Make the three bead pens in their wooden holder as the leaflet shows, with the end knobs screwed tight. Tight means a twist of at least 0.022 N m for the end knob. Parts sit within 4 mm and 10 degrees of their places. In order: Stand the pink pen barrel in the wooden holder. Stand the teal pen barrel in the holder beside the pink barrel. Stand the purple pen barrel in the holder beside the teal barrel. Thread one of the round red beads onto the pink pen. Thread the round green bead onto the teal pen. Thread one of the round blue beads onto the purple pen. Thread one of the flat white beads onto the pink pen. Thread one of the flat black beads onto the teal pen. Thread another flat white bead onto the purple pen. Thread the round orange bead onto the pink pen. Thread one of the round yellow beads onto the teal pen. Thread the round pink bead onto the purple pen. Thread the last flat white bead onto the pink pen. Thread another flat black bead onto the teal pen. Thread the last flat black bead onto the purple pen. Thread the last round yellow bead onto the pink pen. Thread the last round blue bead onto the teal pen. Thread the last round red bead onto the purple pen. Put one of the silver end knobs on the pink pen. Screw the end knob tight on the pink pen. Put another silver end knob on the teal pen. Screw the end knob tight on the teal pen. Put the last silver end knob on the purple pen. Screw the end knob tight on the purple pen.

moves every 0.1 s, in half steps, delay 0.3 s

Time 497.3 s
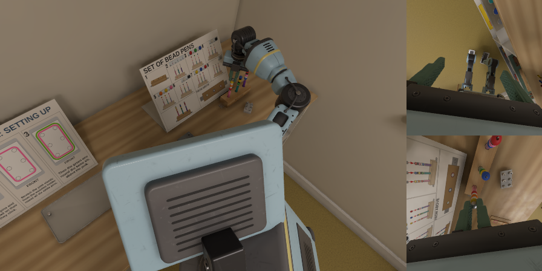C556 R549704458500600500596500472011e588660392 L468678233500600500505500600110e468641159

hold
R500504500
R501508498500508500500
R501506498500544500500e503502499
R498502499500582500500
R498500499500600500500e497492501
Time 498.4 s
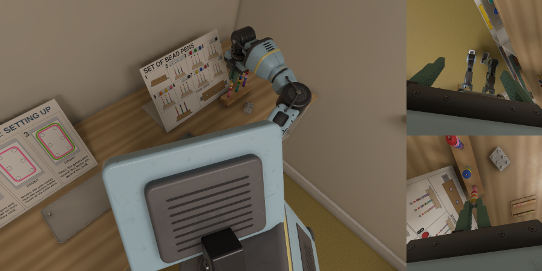C556 R549704458500600500555500416011e589658392 L468678233500600500505500600110e468641159

R500500500500602500500
R500500500500604500500e499488497
R500500500500604500500
R499500502500604500500
R500500500499604502500e498490499
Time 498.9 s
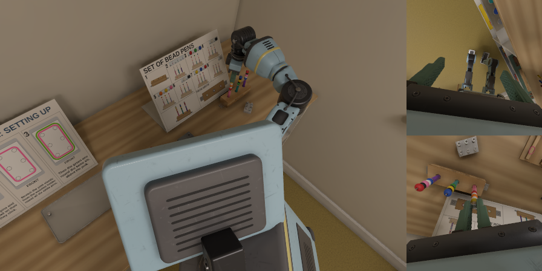C556 R549704458500600500461500408011e588654391 L468678234500600500505500600110e468641159

R500500500499604502500
R500500500500602500500
R498498499498602499500e492482497
R498498499500604500500
R499500502500604500500
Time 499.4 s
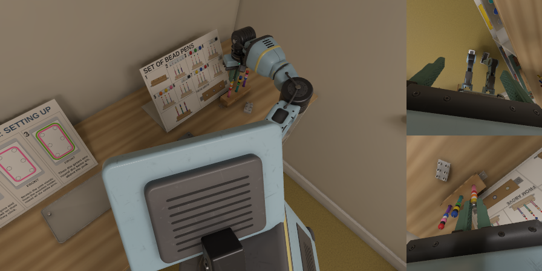C556 R549704458499600500402500482011e587651390 L468678234500600500505500600110e468641159

R500500500499604502500e492480497
R500500500499604502500
R500498500500602500500e492482497
R500498500500602500500
R499500502499604502500
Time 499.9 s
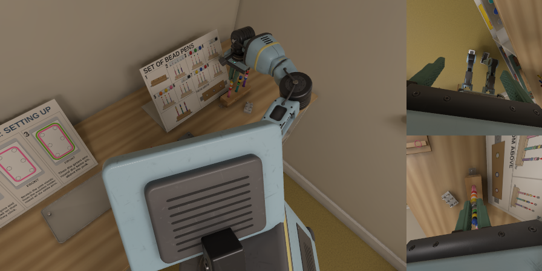C556 R549704458500600500437500578011e585644389 L468678233500600500505500600110e468641159

R500500500499604502500e486478497
R500500500500602500500
R500498500500596500500e486478497
R500498500499560502500
R500500500499520502500
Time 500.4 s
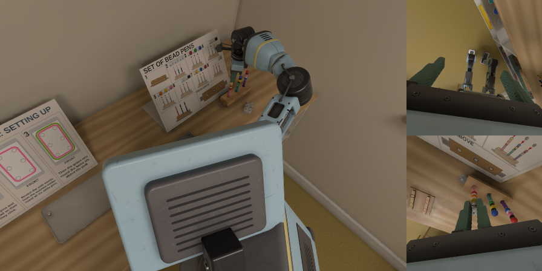C556 R549704458500600500530500596011e581638388 L468679233500600500505500600110e468641159

R500500500
R500500500500500500500
R498500499500502500510
hold
R500500500
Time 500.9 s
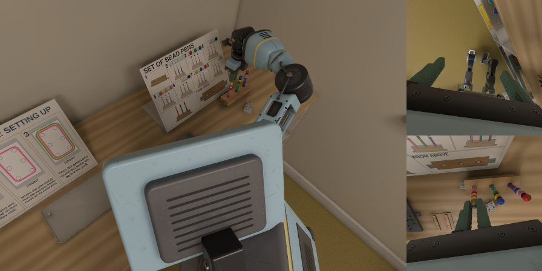C556 R549704458499600500562500579011e580636388 L468678234500600500505500600110e468641159

hold
R500500500500492500500
R500500500501456498500
R500500500501418498500
R500500500500400500500e518528504
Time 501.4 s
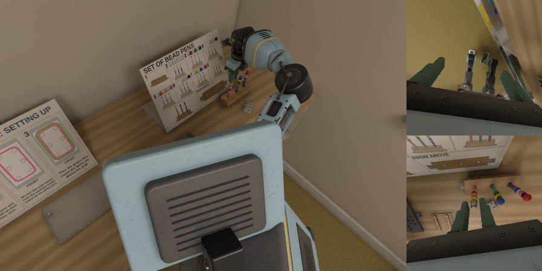C556 R549704458499600500562500579021e580636388 L468678234500600500505500600110e468641159

R502500501500398500500
R500502500500398500500
R500500500500396500500e513526505
R500500500500396500500
R500502500502398501500
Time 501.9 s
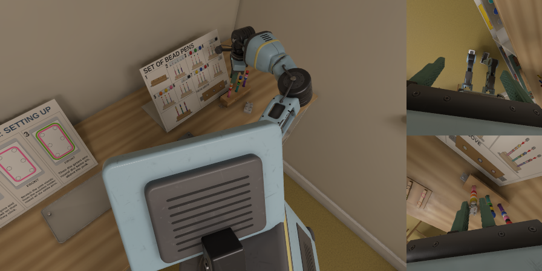C556 R549704458500600500487500599021e583641389 L468678234500600500505500600110e468641159

R500502500503398499500e509522503
R500500500503398499500
R500500500500396500500
R500500500500396500500e505520504
R500500500500398500500
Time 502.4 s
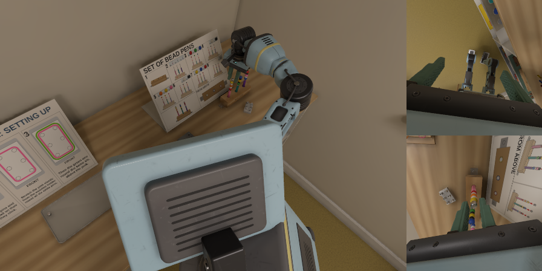C556 R549704458500600500410500544021e586647390 L468678233500600500505500600110e468641159

R500500500500398500500
R500500500500398500500e503518505
R500500500502396501500
R500500500502396501500
R502500501501398498500e501512503
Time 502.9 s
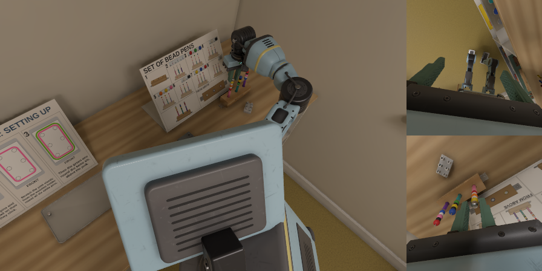C556 R549704458500600500418500442021e588653391 L468678233500600500505500600110e468641159

R500500500501398498500
R500500500500398500500
R500500500500396500500e501516504
R500500500500396500500
R500502500500398500500
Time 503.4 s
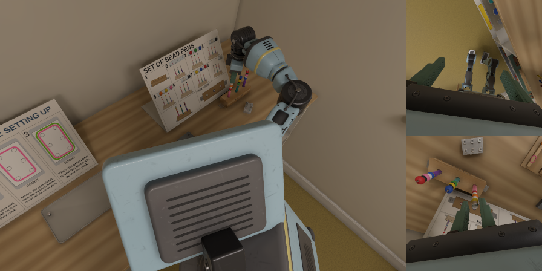C556 R549704458500600500492500400021e588656391 L468678234500600500505500600110e468641159

R500502500500398500500e502512501
R498500499500396500500
R500500500500396500500
R500500500500398500500e502512501
R500500500500406500500
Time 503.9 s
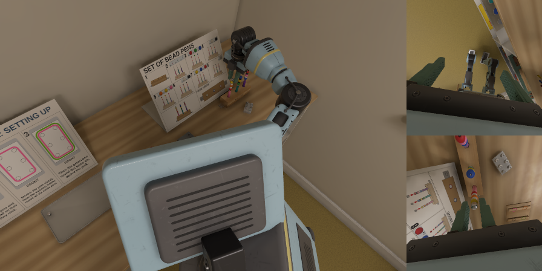C556 R549704458500600500578500438021e589659392 L468678233500600500505500600110e468641159

R500500500500440500500
R500500500500478500500
hold
R500500500500502500487
hold
